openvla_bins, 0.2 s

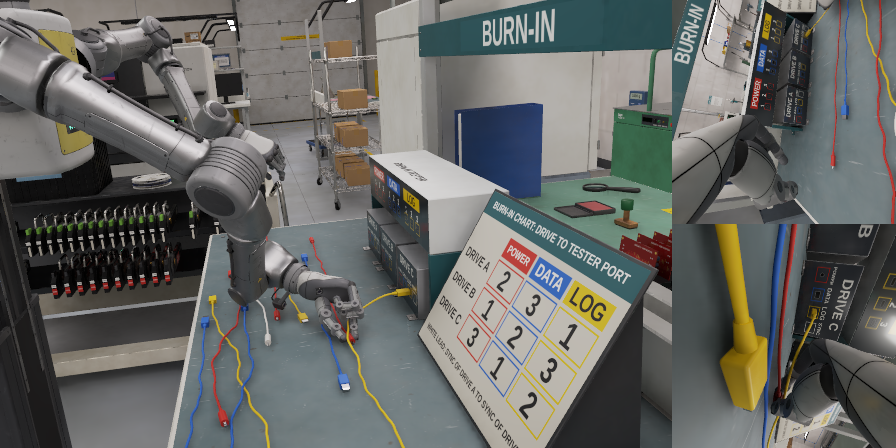R 27 208 1110, 30 67 -68, 95 -20 23, 1, tips 16 35 136, 21 57 136, 7 47 73, -11 44 64. L -174 -134 1637, 33 62 71, -88 -7 47, 15, tips 15 -29 134, 16 -72 135, 7 -47 80, -11 -43 71. Base. Camera 523, -7 -96 -28

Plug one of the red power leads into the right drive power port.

128 128 128 128 128 128 0 128 129 128 128 126 127 128 128 127 128 128 127 128 128 128 128 128 128 36 128 128 128 128 128 128 128 128 128 128 128 128 128 128 128
